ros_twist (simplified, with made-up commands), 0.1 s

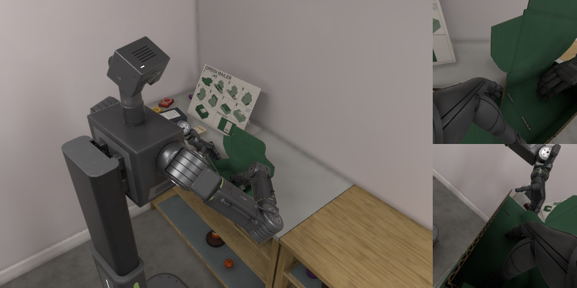R 442 -80 12, 1 4 -100, 13 99 4, 81, tips 13 -14 101, 17 88 105, 3 90 105, -11 90 102, -23 87 86. L 456 102 56, -33 -65 -69, -94 24 23, 81, tips 13 11 103, 18 -93 103, 3 -90 105, -11 -90 102, -23 -87 86. Base. Camera -383 -779 1053, 57 57 -59, 71 -70 0

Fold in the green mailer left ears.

right_twist: {linear: {x: 0.000, y: 0.000, z: 0.000}, angular: {x: 0.00, y: 0.00, z: 0.00}}
right_gripper: {position: 0.081}
right_thumb: {thumb_x: 0.000, thumb_y: 0.000, thumb_z: 0.000}
right_index: {index_x: 0.000, index_y: 0.000, index_z: 0.000}
right_middle: {middle_x: 0.000, middle_y: 0.000, middle_z: 0.000}
right_ring: {ring_x: 0.000, ring_y: 0.000, ring_z: 0.000}
right_little: {little_x: 0.000, little_y: 0.000, little_z: 0.000}
left_twist: {linear: {x: -0.068, y: -0.011, z: -0.005}, angular: {x: 0.02, y: -0.04, z: -0.04}}
left_gripper: {position: 0.081}
left_thumb: {thumb_x: 0.000, thumb_y: 0.000, thumb_z: 0.000}
left_index: {index_x: 0.003, index_y: 0.009, index_z: 0.005}
left_middle: {middle_x: 0.000, middle_y: 0.000, middle_z: 0.000}
left_ring: {ring_x: 0.000, ring_y: 0.000, ring_z: 0.000}
left_little: {little_x: 0.000, little_y: 0.000, little_z: 0.000}
cmd_vel: {linear: {x: 0.000, y: 0.000}, angular: {z: 0.00}}
